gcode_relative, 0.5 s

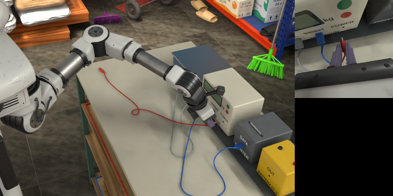R 800 -249 59, 44 -11 -89, -25 -97 0, 11. Base. Camera -3 -925 999, 48 62 -63, 79 -61 0

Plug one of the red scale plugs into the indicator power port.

G91 G1 X19.0 Y-12.7 Z0.9 A-0.1 B0.7 C0.0 S0.0
